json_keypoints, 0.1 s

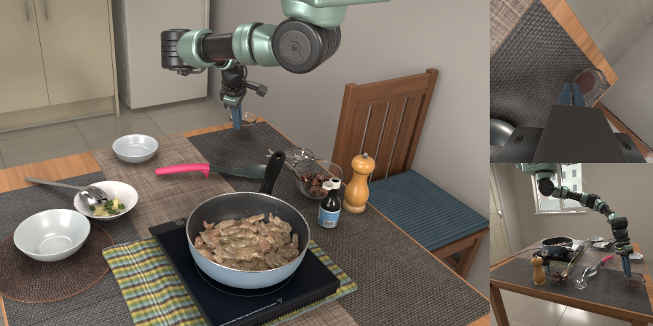R 547 -168 61, 22 -27 -94, 59 -73 34, 5. Camera -597 523 757, 72 -46 -53, -50 -86 7
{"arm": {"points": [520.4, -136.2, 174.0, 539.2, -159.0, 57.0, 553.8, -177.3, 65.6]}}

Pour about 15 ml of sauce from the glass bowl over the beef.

{"arm": {"points": [498.3, -115.5, 206.0, 516.6, -141.6, 89.9, 527.2, -157.2, 96.8]}}
